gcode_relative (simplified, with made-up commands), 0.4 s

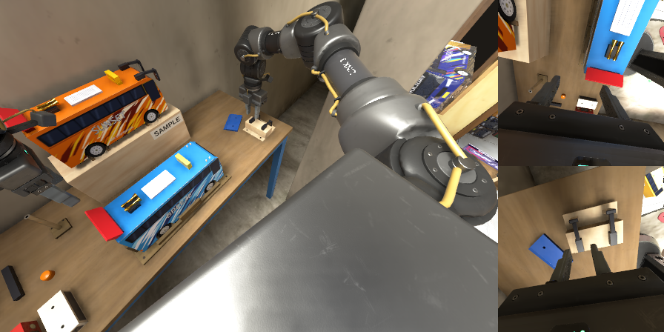R 616 -453 89, 0 -1 -100, -97 -24 0, 36. L 500 170 272, 0 0 -100, -97 -24 0, 76. Base. Camera 107 -43 630, 45 -34 -83, -61 -79 0

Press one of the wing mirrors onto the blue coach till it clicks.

T1 G91 G1 X1.6 Y1.5 Z-11.2 A0.4 B-0.3 C0.0 S35.8
